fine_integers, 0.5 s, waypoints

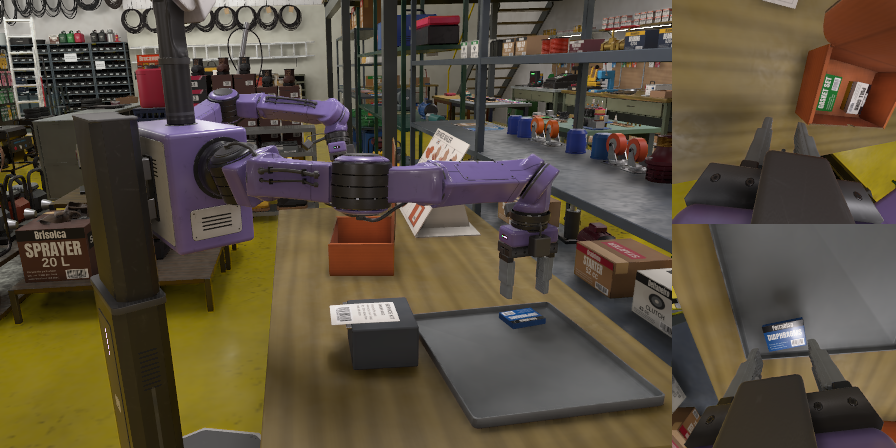R 473 -600 71, 0 0 -100, -94 35 0, 66. L 531 71 152, -6 -29 -96, -61 -75 26, 33. Base. Camera -346 -1184 486, 54 80 -28, 82 -57 -3
47301,-59974,7075,-17949,25758,63,6571,53124,7106,15174,26914,-9349,606,3323,0,0,0

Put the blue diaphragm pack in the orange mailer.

46983,-60355,1410,-18063,25681,63,8371,53096,7113,15193,26914,-9350,612,3323,5,1,1
